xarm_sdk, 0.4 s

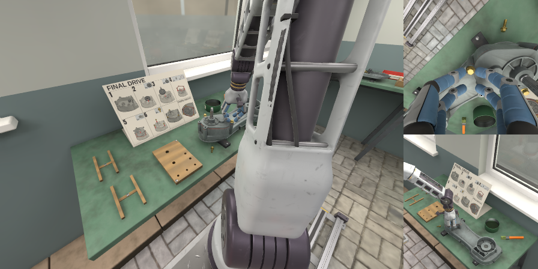R 648 -332 127, 8 -7 -99, 61 79 0, 16, tips 18 -16 146, 18 16 146, -18 16 146, -18 -16 146. Base. Head -39 40. Camera 303 136 490, 59 -48 -64, -63 -77 0
arm.set_servo_cartesian([647.9, -331.6, 126.5, -179.8, 6.1, 142.3])
arm.set_gripper_position(110)
arm.move_thumb(18.5, -15.9, 146.4)
arm.move_index(18.4, 16.4, 146.1)
arm.move_middle(-18.4, 16.0, 146.5)
arm.move_ring(-18.4, -16.1, 146.4)
base.move(0.0, 0.0, 0.0)
head.move(-39.3, 40.1)

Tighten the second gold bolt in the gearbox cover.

arm.set_servo_cartesian([650.3, -328.0, 125.6, -179.8, 6.0, 158.5])
arm.set_gripper_position(59)
arm.move_thumb(18.5, -10.5, 145.7)
arm.move_index(18.4, 9.8, 144.9)
arm.move_middle(-18.4, 7.1, 145.0)
arm.move_ring(-18.4, -7.1, 145.0)
base.move(0.0, -0.1, 0.0)
